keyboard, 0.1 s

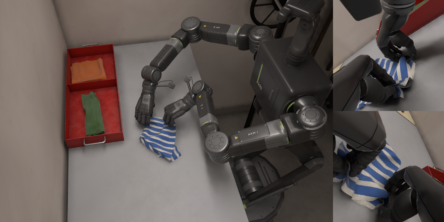R -81 1218 907, -1 100 -3, -27 -3 -96, 37, tips 15 20 124, 21 72 125, 4 72 125, -12 72 121, -27 72 109. L 13 1197 884, -23 97 -9, 90 24 36, 0, tips 15 -38 125, 22 -50 126, 5 -48 126, -12 -47 122, -28 -49 109. Base. Camera 1234, 0 79 62, 100 0 0

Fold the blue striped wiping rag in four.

R> x8 index 0 -2 0 middle 0 -2 0 ring 0 -2 0 little 0 -2 0
